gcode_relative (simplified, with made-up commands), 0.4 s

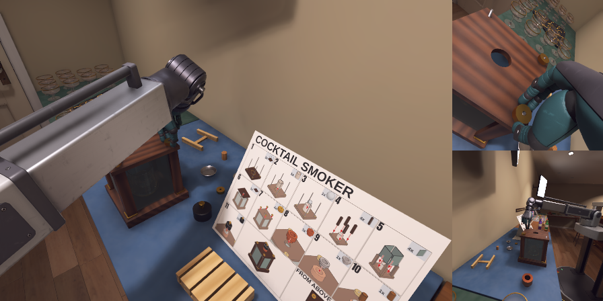R 749 215 1080, 0 0 -100, 25 97 0, 25, tips 15 26 122, 24 65 123, 6 67 123, -9 31 78, -18 32 70. Base. Camera 366 -294 1457, 65 52 -56, 61 -79 -2

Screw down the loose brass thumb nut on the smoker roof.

G91 G1 X0.3 Y-0.5 Z-0.4 A-0.1 B0.1 C-35.3 S6.5
M100 (thumb) 1.8 18.6 -4.9
M100 (index) -1.3 -6.9 -1.3
M100 (middle) 0.0 -5.4 -2.6
M100 (ring) 0.6 -0.6 -2.9
M100 (little) 1.2 -1.2 -4.1
